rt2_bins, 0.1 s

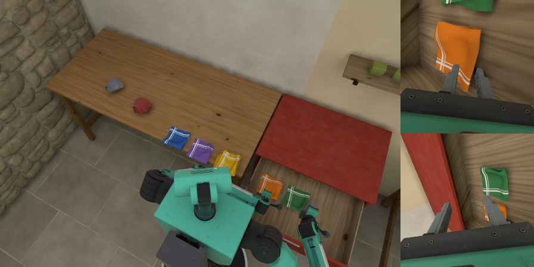R 419 -408 887, 76 1 -65, -65 -1 -76, 60. L 468 -185 677, 64 0 -77, -77 -2 -64, 31. Base. Camera -218 -171 2385, 44 27 -85, 47 -88 -4

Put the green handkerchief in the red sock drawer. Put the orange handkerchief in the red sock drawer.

0 128 128 128 128 128 128 116 128 128 138 128 128 128 173 128 128 128
